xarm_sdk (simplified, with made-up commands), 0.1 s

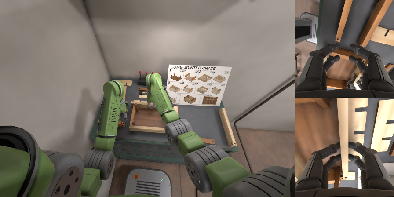R 571 22 64, 0 1 -100, 100 -4 -1, 12, tips 18 -14 146, 18 13 146, -18 14 146, -18 -14 146. L 442 197 127, 1 0 -100, 95 30 1, 24, tips 19 20 147, 18 -20 147, -18 -21 146, -18 20 146. Base. Head 6 54. Camera 106 8 799, 58 6 -81, 10 -100 0
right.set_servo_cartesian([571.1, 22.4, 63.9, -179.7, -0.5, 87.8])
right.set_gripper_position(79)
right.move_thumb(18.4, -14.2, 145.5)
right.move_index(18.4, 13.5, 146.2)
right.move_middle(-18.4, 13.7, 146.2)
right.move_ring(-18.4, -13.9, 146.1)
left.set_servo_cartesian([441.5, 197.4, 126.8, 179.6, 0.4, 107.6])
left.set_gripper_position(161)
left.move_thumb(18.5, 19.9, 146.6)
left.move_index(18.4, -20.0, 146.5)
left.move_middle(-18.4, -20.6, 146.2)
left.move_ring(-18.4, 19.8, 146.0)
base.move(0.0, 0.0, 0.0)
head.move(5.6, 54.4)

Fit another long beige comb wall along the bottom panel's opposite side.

right.set_servo_cartesian([570.6, 12.4, 63.1, -179.7, -0.6, 87.9])
right.set_gripper_position(0)
right.move_thumb(18.4, 5.6, 135.3)
right.move_index(18.4, -16.9, 128.8)
right.move_middle(-18.4, -17.6, 128.8)
right.move_ring(-18.4, 17.1, 128.9)
left.set_servo_cartesian([441.7, 197.3, 126.7, 179.6, 0.3, 107.6])
left.set_gripper_position(162)
left.move_thumb(18.5, 20.0, 146.6)
left.move_index(18.4, -20.1, 146.5)
left.move_middle(-18.4, -20.7, 146.2)
left.move_ring(-18.4, 19.1, 145.3)
base.move(0.1, 0.0, 0.0)
